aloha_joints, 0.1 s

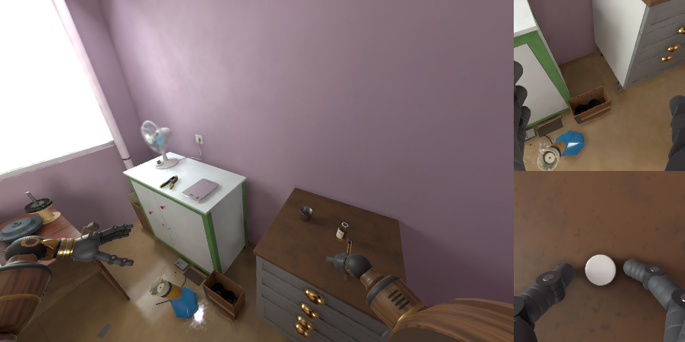R joints -14 37 102 12 -59 135, 487 -495 19, 50 -29 -82, -50 -87 0, 44, tips 0 -32 145, 23 101 131, 0 30 147, -23 102 129. L joints 33 31 63 80 -90 6, 661 336 197, 29 -76 -57, -95 -30 -8, 126, tips 0 76 145, 23 -74 147, 0 -74 147, -23 -74 147. Torso joints 922. Head -15 32. Camera 137 -23 777, 82 -22 -52, -26 -97 0
[0.579, 0.540, 1.103, 1.398, -1.562, 0.106, 1.00, 0.000, 0.076, 0.145, 0.023, -0.074, 0.147, 0.000, -0.074, 0.147, -0.023, -0.074, 0.147, -0.242, 0.649, 1.786, 0.207, -1.033, 2.355, 0.35, 0.000, -0.032, 0.145, 0.023, 0.101, 0.131, 0.000, 0.030, 0.147, -0.023, 0.102, 0.129, 0.922, -0.258, 0.551]

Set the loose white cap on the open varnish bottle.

[0.580, 0.539, 1.099, 1.397, -1.563, 0.103, 1.00, 0.000, 0.076, 0.145, 0.023, -0.074, 0.147, 0.000, -0.074, 0.147, -0.023, -0.074, 0.147, -0.240, 0.645, 1.780, 0.204, -1.030, 2.352, 0.35, 0.000, -0.032, 0.145, 0.023, 0.104, 0.128, 0.000, 0.030, 0.147, -0.023, 0.102, 0.130, 0.922, -0.258, 0.551]
